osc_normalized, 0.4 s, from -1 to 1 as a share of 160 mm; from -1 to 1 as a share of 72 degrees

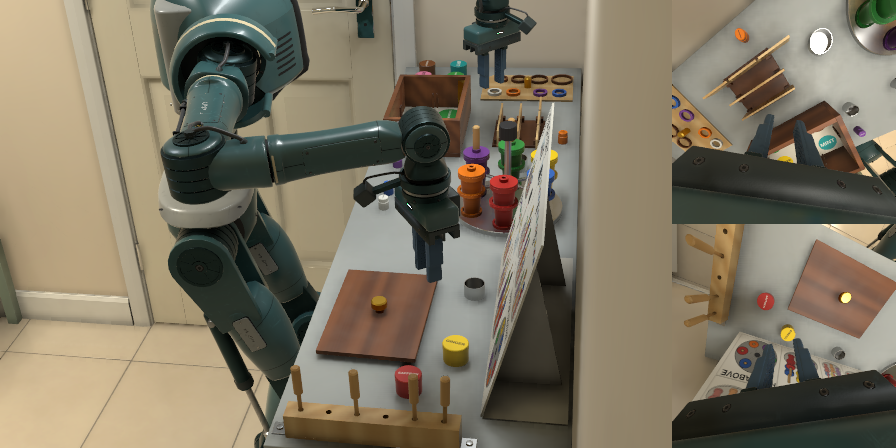R 343 -527 184, 0 1 -100, -37 93 1, 27. L 520 206 141, 0 0 -100, -83 -55 0, 29. Base. Camera 284 -1763 1009, -5 86 -52, 100 1 -8

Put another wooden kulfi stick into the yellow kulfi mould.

[0.030, -0.666, -0.039, -0.005, 0.000, 0.000, 0.52, 0.000, 0.000, 0.000, 0.000, 0.000, 0.000, 0.48, 0.000, 0.000, 0.000]
